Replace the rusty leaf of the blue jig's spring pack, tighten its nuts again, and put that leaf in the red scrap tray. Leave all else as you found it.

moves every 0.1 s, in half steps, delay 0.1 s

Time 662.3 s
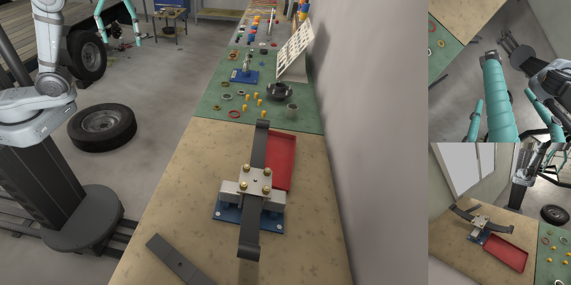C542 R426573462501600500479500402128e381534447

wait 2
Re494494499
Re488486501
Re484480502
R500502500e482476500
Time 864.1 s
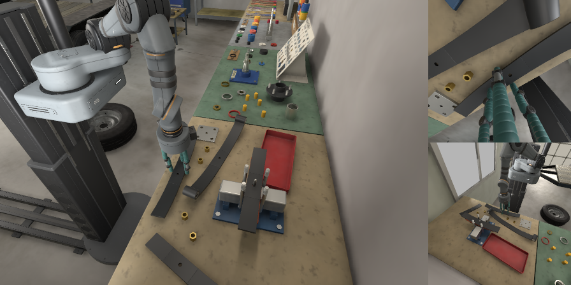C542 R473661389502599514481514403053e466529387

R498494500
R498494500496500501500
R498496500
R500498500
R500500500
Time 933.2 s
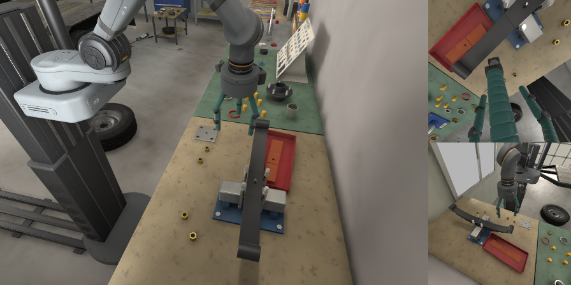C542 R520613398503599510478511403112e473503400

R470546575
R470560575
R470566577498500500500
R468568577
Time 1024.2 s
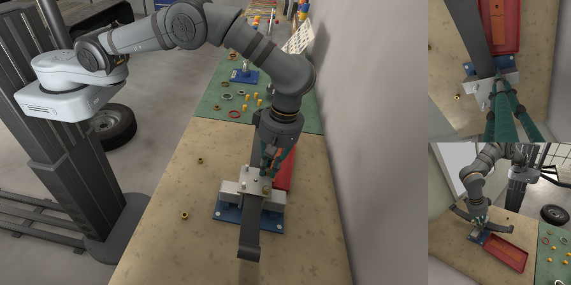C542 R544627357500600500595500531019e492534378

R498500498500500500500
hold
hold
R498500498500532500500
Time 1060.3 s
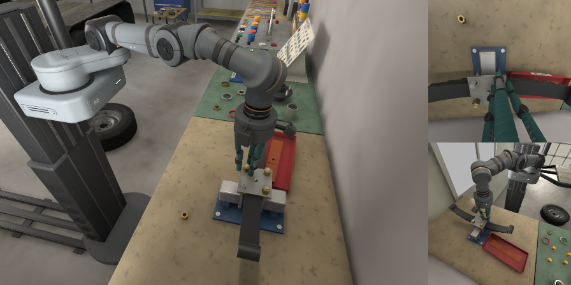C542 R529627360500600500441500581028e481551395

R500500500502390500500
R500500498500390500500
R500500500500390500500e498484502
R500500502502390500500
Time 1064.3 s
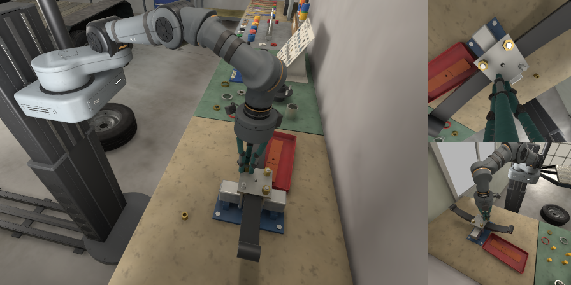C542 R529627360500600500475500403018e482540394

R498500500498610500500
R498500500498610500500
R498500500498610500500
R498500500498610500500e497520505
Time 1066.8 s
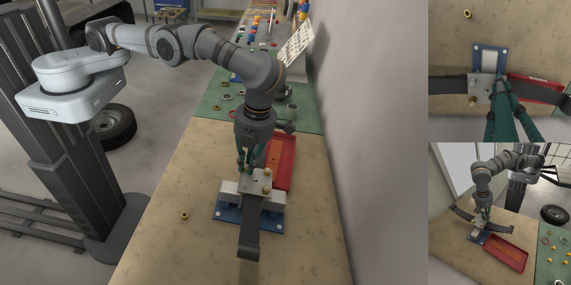C542 R529628360500600501449500586018e480552395

R500500500500564500500
R500500500500498500500
hold
hold
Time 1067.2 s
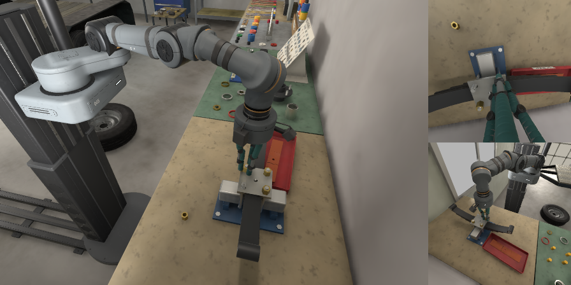C542 R529628360500600500460500592018e480552395

hold
hold
R500500500500498500512
hold
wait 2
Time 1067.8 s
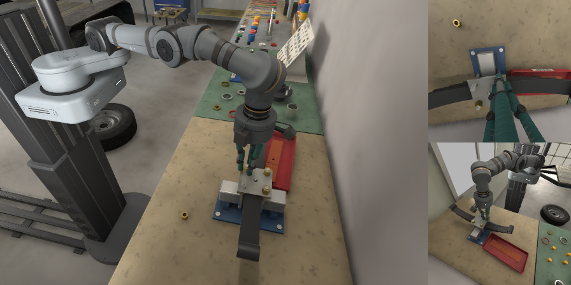C542 R529628360500600500459500591026e480552395

hold
R500486500500498500500
R500468500500496500500
R493458497500480500500
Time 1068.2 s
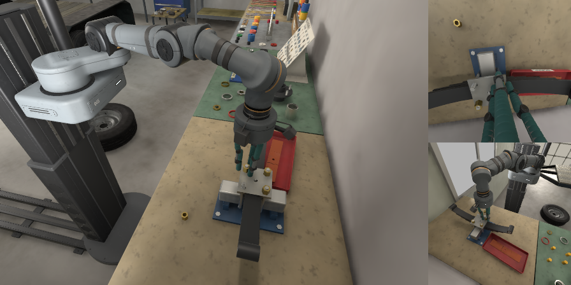C542 R529626360500600500458500591030e480551395

R484456493500458500505
R466468485502432500500
R448484479502410502500e468468493
R439500475500398502500e462478496
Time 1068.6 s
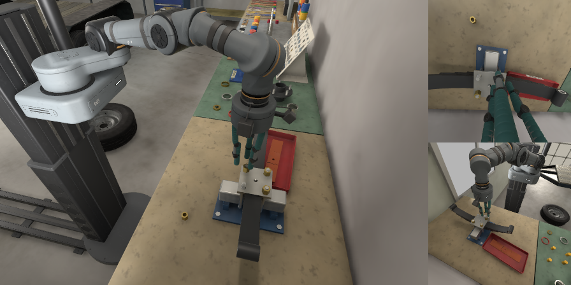C542 R525618358501600500433500574034e477543394

R441512474500392500500e460482497
R446524478502392500500e467486489
R448538479502394502500e473496490
R454544480500394502500e476500493
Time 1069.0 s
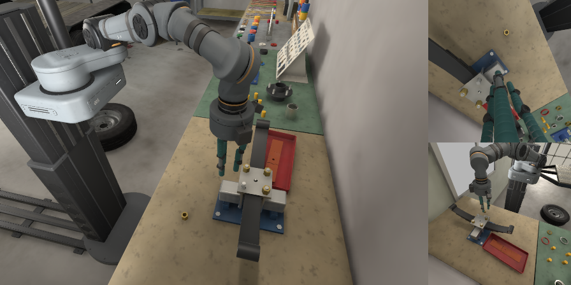C542 R512620353500600501400500504035e469539393

R457546481500392500500e477504491
R455546482500392500500e479506488
R455548482500394500500e479508488
R457548481500394500500e480514486
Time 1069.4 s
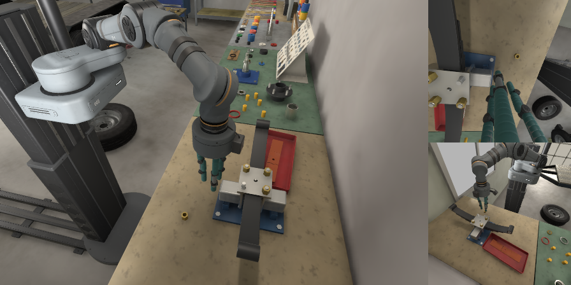C542 R501631348500600500436500423035e463540390

R459548483500392500500
R459548481500392500500
R457550483500394500500
R457550481500400500500
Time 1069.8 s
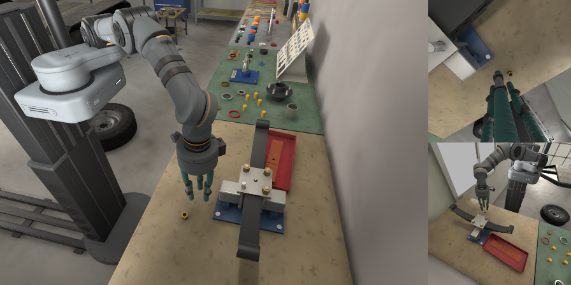C542 R492641345500600500502500400035e460542388

R459550483500406500500e485524479
R464542486500434500500e482526486
R475530489500466500500
R487516495
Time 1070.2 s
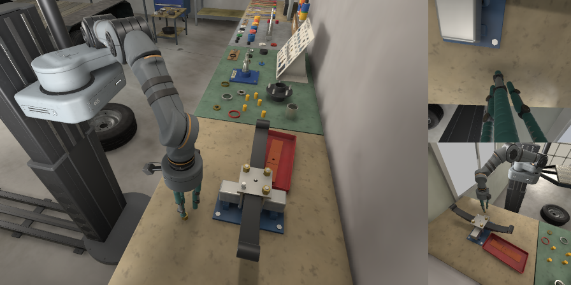C542 R483652341500600500563500422035e456546384

R493506497
hold
hold
hold
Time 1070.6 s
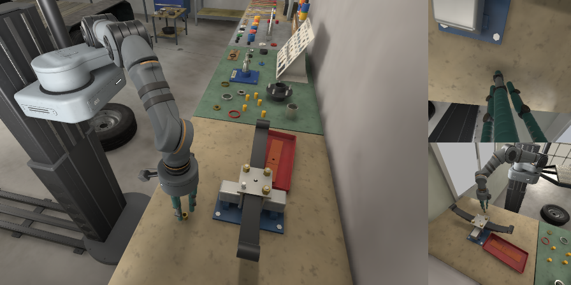C542 R481654341500600499567499426035e455547383

hold
R502500500500498500500
hold
hold
R502512502
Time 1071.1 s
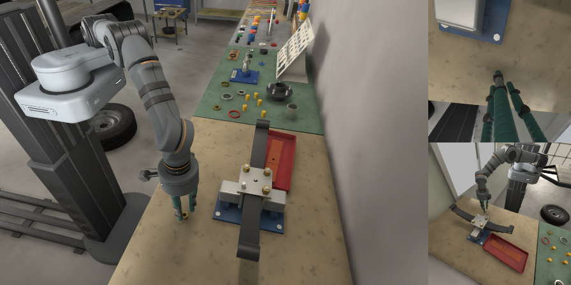C542 R482654341500600499567499426035e455547383

R502524502
R502532502
R502534500
R500530500
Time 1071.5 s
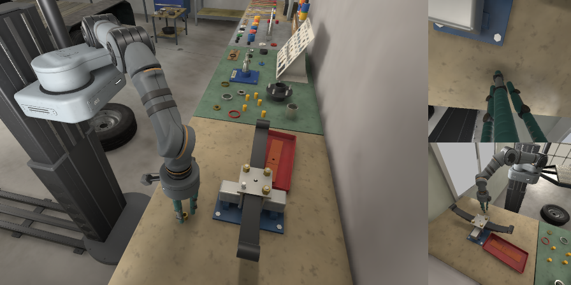C542 R482660341500600500567500426035e456552382

R500520500500502500500
R500510500
hold
hold
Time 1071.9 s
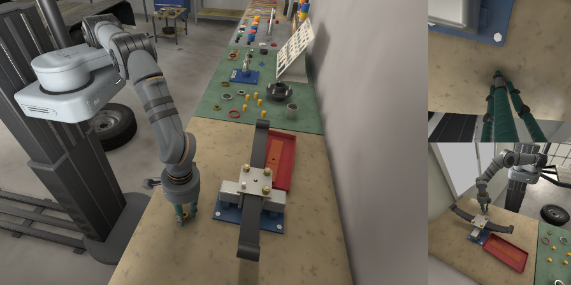C542 R482663341500600500567500426035e457554381

R500500500500500500475
hold
hold
hold
hold
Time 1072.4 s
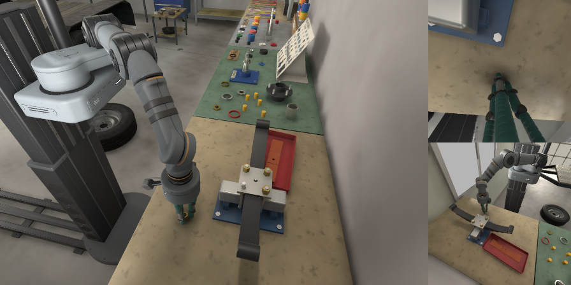C542 R482663341500600500567500426019e457554381

hold
hold
hold
hold
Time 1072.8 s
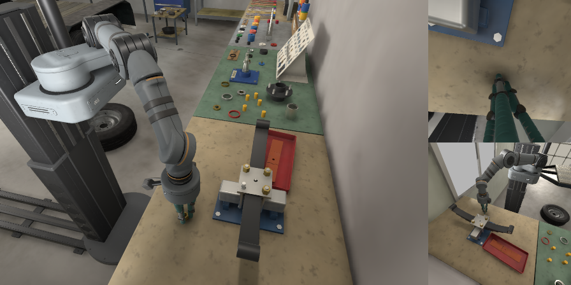C542 R482663341500600500567500426018e457554381

hold
R502482502500498500500
R506462501500496500500
R519448502500486500500
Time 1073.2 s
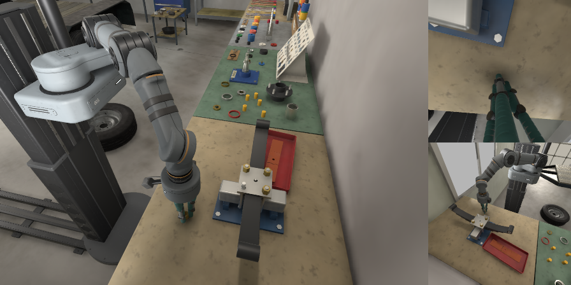C542 R483659341500600499568500427018e456551382

R531444503500476500500
R537444502500468502500
R540448503500466502500
R540450503502466500500e516478509
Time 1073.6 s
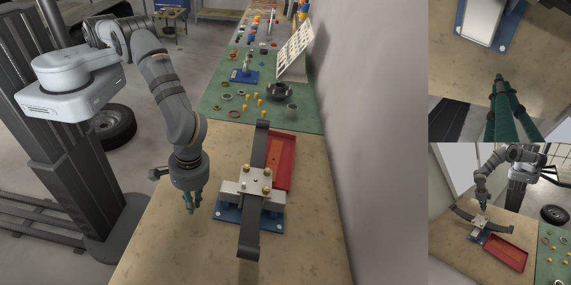C542 R489648341499600499581500441018e459545383

R540450503502466500500e516482509
R540448503500466500500
R540450503500466500500
R541452501500464500500
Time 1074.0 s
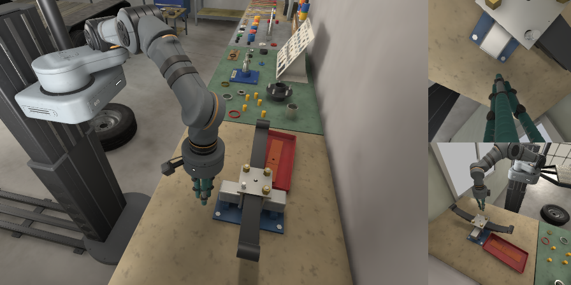C542 R498637342500600499593500464018e464540385

R539450501502466500500
R540450503502466498500
R540450503500466498500
R540452505500466500500
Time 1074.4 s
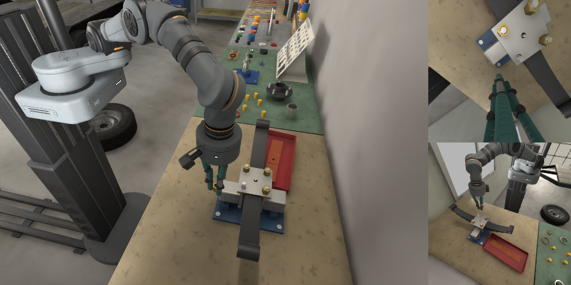C542 R508625343500600499600500493018e469533385

R542454505500466500500
R546466502500468500500
R548480503502472500500
R550498503502476500500
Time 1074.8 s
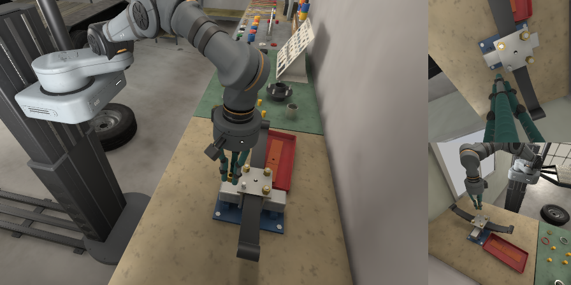C542 R518617344500600500598500517018e476531384

R550510503500480498500
R533518503500488498500e518526498
R513520501
R502514500
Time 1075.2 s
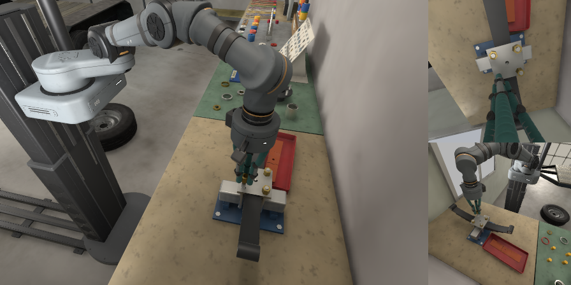C542 R525620344500600500596500527018e480535382

R500504500500500498500
hold
hold
hold
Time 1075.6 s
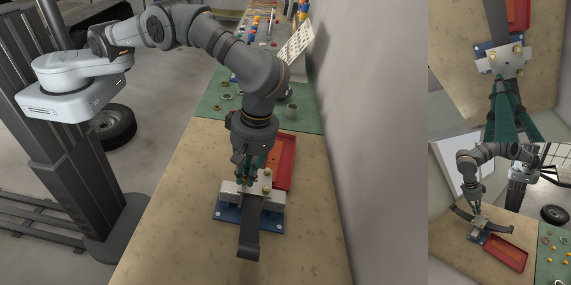C542 R525621344501600500596499527018e480536382

R500502500
R500506500
R500508500
R500510500
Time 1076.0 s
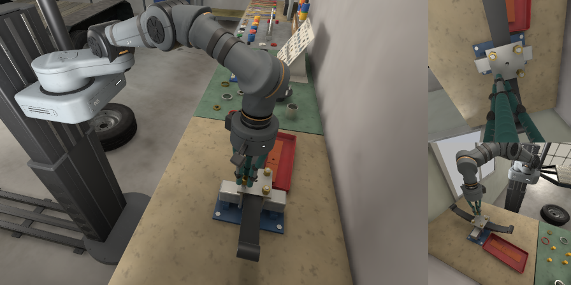C542 R525622344501600500596499527018e480537382

R500512500
R500512500
R500518500
R500500500
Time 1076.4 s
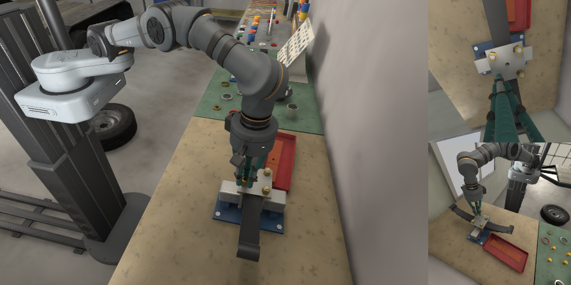C542 R525622344501600499596499527017e480537382

hold
hold
hold
hold
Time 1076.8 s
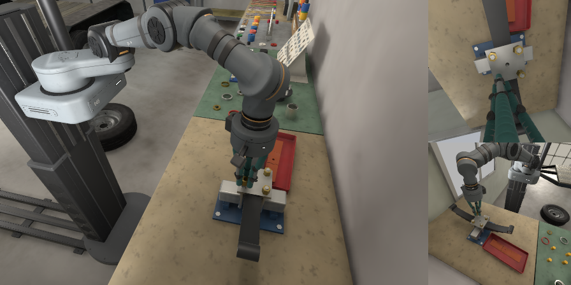C542 R525622344501600500596500527018e480537382

hold
hold
R502502500
hold
R500502502
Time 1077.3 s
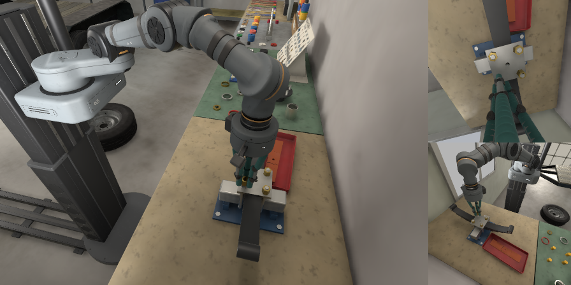C542 R525622344501600500596500527018e480537382

hold
R498502502
hold
R498502500
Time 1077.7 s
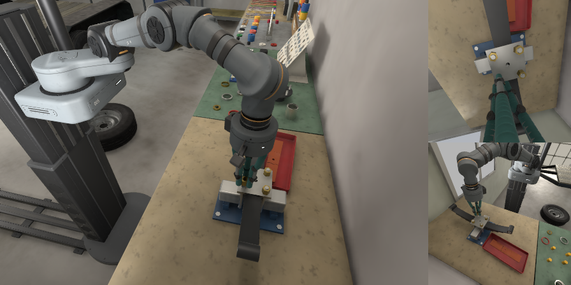C542 R525622344501600499596499527018e480537382

hold
R500504498
R502502498
hold
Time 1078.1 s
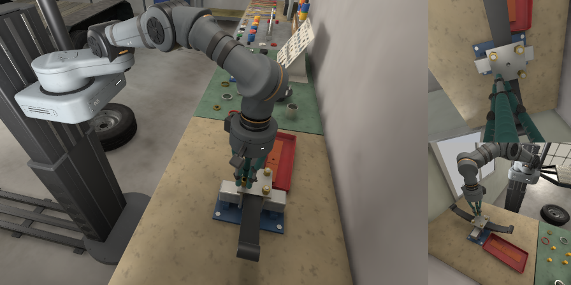C542 R525623344501600500596500527018e480537382

R502500500
R502500502
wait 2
R502502502
R500504502
R500506502
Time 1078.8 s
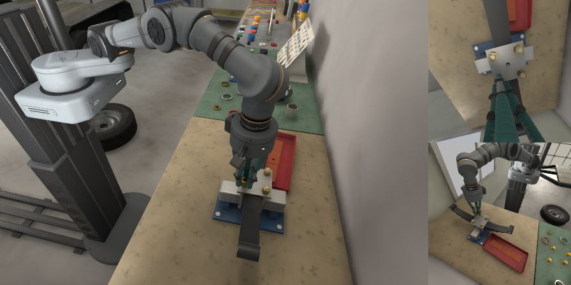C542 R525623344500600500596500527018e480538382

R500510502
R500512500
R500512500
R500512500
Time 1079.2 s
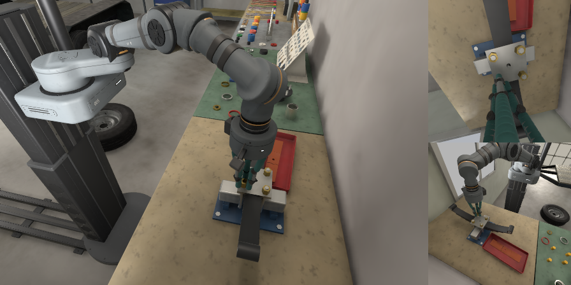C542 R525625344501600499596500527018e480538382

R502508502
hold
R502502500
hold
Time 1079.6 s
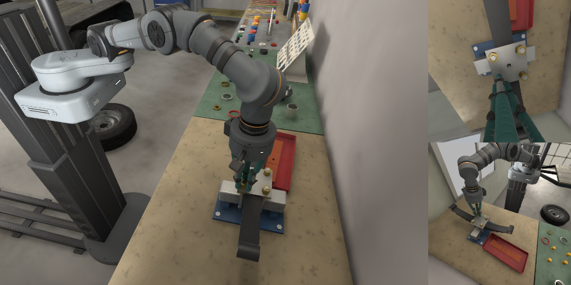C542 R525626344501600499596499527017e481539382

hold
hold
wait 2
R500502502500536500506
R500502502500572500500
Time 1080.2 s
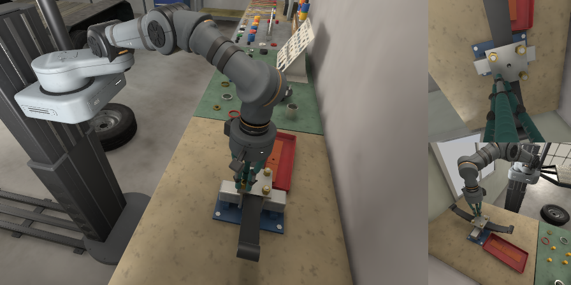C542 R525626344501600500596499527018e481539382

R500502500500594502500
R500504500500604502500e500522502
R500504500500608500500
R500504502498610500500
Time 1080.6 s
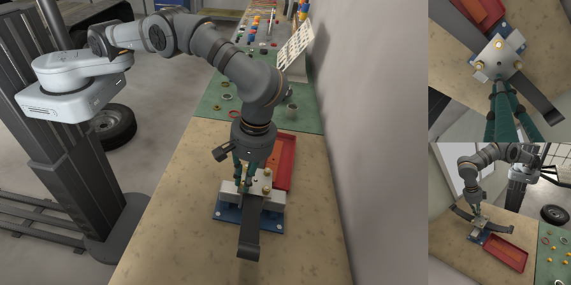C542 R525626344500600500593500462018e481541382

R500502502498610500500e503520503
R500502500500610500500
R500504500500610500500
R500504500500610500500e500524500
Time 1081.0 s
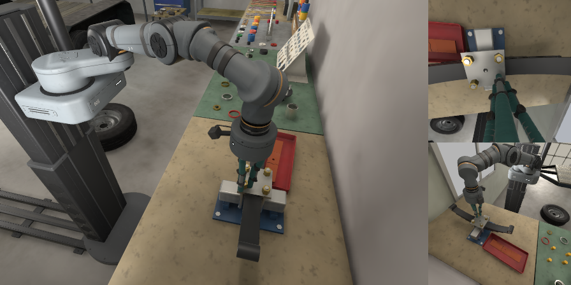C542 R525626344500600500534500406018e480545383

R500504502500608500500
R500504502500610500500
R500504502500610500500e500524500
R500504502500610500500
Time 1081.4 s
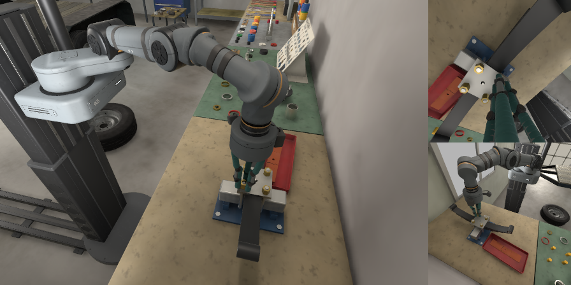C542 R525626344500600500453500412018e480549383

R500502502498610500500
R500502502498610502500
R500502502500610500500
R500502502500610500500
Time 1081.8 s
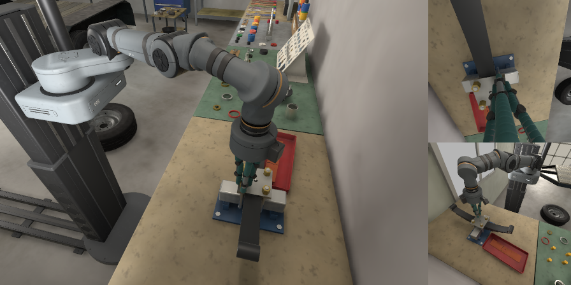C542 R525626344500600500401500486018e480554383

R500502502500610500500
R500502502500610500500e498502500
R500502502500610500500
R500504502500610500500e500500500
